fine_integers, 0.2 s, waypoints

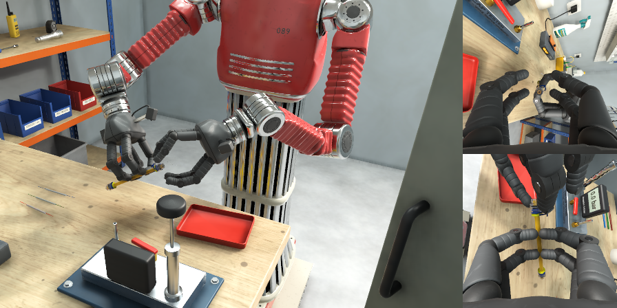R 654 -67 88, 36 56 -75, 89 3 45, 0, tips 18 -9 128, 18 7 128, -18 8 128, -18 -8 128. L 639 -9 131, 64 -65 -40, 7 -47 88, 36, tips 18 26 147, 18 -26 147, -18 -26 147, -18 26 147. Camera 1240 379 537, -82 -33 -46, -40 92 5
65403,-6744,8826,-18339,-21879,-10826,12,1842,-938,12770,1842,673,12753,-1842,812,12768,-1842,-822,12765,63932,-912,13058,19883,5051,6788,3562,1842,2571,14663,1842,-2591,14654,-1842,-2640,14652,-1842,2569,14685

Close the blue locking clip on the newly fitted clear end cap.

65403,-6744,8843,-18338,-21878,-10829,0,1842,-239,12487,1842,-836,11531,-1842,-716,11819,-1842,899,11540,63941,-1008,12732,19872,6670,5748,3588,1842,2585,14603,1842,-2609,14649,-1842,-2707,14609,-1842,2585,14679
